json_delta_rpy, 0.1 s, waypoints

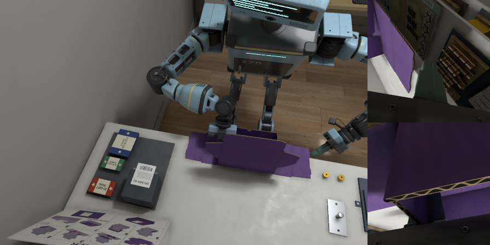R 541 -121 840, 54 3 -84, -4 100 1, 3. L 458 271 814, 43 -66 -61, -2 67 -74, 0. Base. Camera 1036 -83 1812, -52 -20 -83, -24 97 -7

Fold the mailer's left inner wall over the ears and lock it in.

{"right": {"position": {"x": 0.3, "y": -0.6, "z": -12.0}, "rotation": {"roll": 0.7, "pitch": -0.5, "yaw": -0.5}, "grip": 0.00}, "left": {"position": {"x": 6.2, "y": -35.0, "z": 19.1}, "rotation": {"roll": 0.1, "pitch": 0.2, "yaw": -0.4}}, "base": {"forward": 0.0, "left": 1.0, "turn_left": 0.0}}
